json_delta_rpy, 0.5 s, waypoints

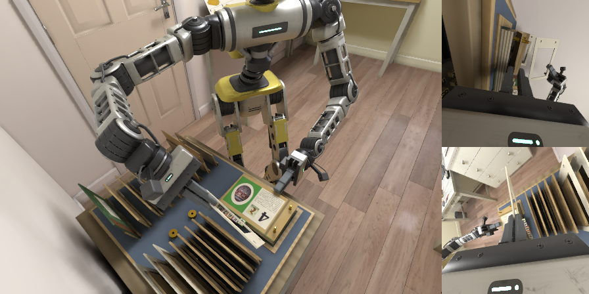R 549 -323 229, 34 59 -73, 38 -80 -46, 3. L 467 -110 55, 54 -84 -6, 4 -5 100, 10. Base. Camera 804 -340 642, -69 14 -71, 28 96 -7

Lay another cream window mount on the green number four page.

{"right": {"position": {"x": -33.2, "y": 66.7, "z": 1.3}, "rotation": {"roll": 13.1, "pitch": 16.2, "yaw": -1.5}, "grip": 0.00}, "left": {"position": {"x": -17.2, "y": 17.9, "z": 49.7}, "rotation": {"roll": -6.6, "pitch": -0.2, "yaw": 1.3}, "grip": 0.37}}
